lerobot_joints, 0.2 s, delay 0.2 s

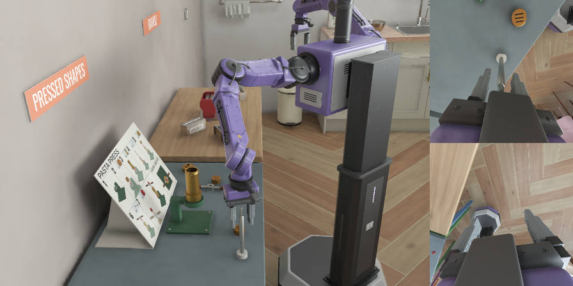R joints 132 9 -13 54 32 -93 12, 622 -387 377, 0 0 -100, 0 -100 0, 94. L joints 149 76 -114 79 89 -70 -157, -169 692 134, 0 0 -100, -40 -92 0, 45. Torso joints 803. Base. Camera -981 1351 873, 74 -53 -42, -59 -80 -4
{"right_j1.pos": 131.9, "right_j2.pos": 8.6, "right_j3.pos": -13.3, "right_j4.pos": 53.5, "right_j5.pos": 32.2, "right_j6.pos": -93.1, "right_j7.pos": 11.6, "right_grip.pos": 100, "left_j1.pos": 149.2, "left_j2.pos": 76.2, "left_j3.pos": -114.4, "left_j4.pos": 79.5, "left_j5.pos": 89.0, "left_j6.pos": -70.4, "left_j7.pos": -157.4, "left_grip.pos": 47, "t1.pos": 802.5, "forward.pos": 0.0, "left.pos": 0.0, "turn_left.pos": 0.0}

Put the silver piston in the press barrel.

{"right_j1.pos": 131.9, "right_j2.pos": 8.6, "right_j3.pos": -13.3, "right_j4.pos": 53.6, "right_j5.pos": 32.2, "right_j6.pos": -93.1, "right_j7.pos": 11.6, "right_grip.pos": 100, "left_j1.pos": 149.2, "left_j2.pos": 76.3, "left_j3.pos": -114.4, "left_j4.pos": 79.4, "left_j5.pos": 89.0, "left_j6.pos": -70.3, "left_j7.pos": -157.4, "left_grip.pos": 5, "t1.pos": 802.6, "forward.pos": 0.0, "left.pos": 0.0, "turn_left.pos": 0.0}
